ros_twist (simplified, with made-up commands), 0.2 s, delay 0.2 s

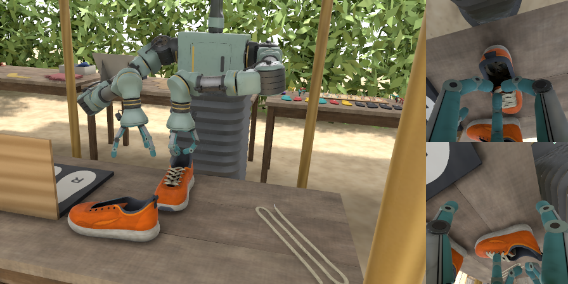R 417 -176 109, 7 13 -99, -54 84 8, 142, tips 0 -82 147, 71 41 147, -71 41 147. L 412 -22 115, 0 0 -100, -29 96 -1, 16, tips 0 16 133, 14 -8 133, -15 -8 133. Base. Camera 1478 313 535, -93 -19 -32, -22 97 5

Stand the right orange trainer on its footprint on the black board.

right_twist: {linear: {x: 0.000, y: 0.000, z: 0.000}, angular: {x: 0.00, y: 0.00, z: 0.00}}
right_gripper: {position: 0.142}
right_thumb: {thumb_x: 0.000, thumb_y: 0.000, thumb_z: 0.000}
right_index: {index_x: 0.000, index_y: 0.000, index_z: 0.000}
right_middle: {middle_x: 0.000, middle_y: 0.000, middle_z: 0.000}
left_twist: {linear: {x: 0.000, y: -0.001, z: 0.059}, angular: {x: 0.00, y: 0.00, z: 0.00}}
left_gripper: {position: 0.016}
left_thumb: {thumb_x: 0.000, thumb_y: 0.000, thumb_z: 0.000}
left_index: {index_x: 0.000, index_y: 0.000, index_z: 0.000}
left_middle: {middle_x: 0.000, middle_y: 0.000, middle_z: 0.000}
cmd_vel: {linear: {x: 0.000, y: 0.000}, angular: {z: 0.00}}
